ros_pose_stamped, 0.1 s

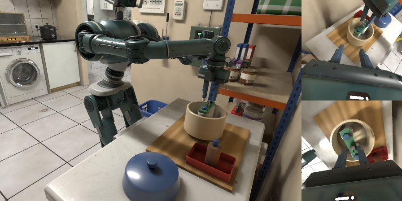R 602 -75 1038, 1 0 -100, 98 -18 1, 32. L 536 108 1102, 41 -59 -70, -82 -57 0, 48. Base. Camera 788 -804 1325, -50 76 -41, 82 57 6
right_pose: {position: {x: 0.6020, y: -0.0749, z: 1.0385}, orientation: {x: 0.769, y: 0.640, z: 0.002, w: 0.002}}
right_gripper: {position: 0.0321}
left_pose: {position: {x: 0.5357, y: 0.1085, z: 1.1018}, orientation: {x: 0.817, y: -0.425, z: 0.345, w: 0.179}}
left_gripper: {position: 0.0484}
base: {forward: 0.0000, left: 0.0000, turn_left: 0.000}

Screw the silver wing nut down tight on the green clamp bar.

right_pose: {position: {x: 0.6036, y: -0.0785, z: 1.0384}, orientation: {x: 0.769, y: 0.639, z: 0.002, w: 0.003}}
right_gripper: {position: 0.0336}
left_pose: {position: {x: 0.5356, y: 0.1084, z: 1.1019}, orientation: {x: 0.818, y: -0.425, z: 0.345, w: 0.179}}
base: {forward: 0.0000, left: -0.0001, turn_left: 0.000}
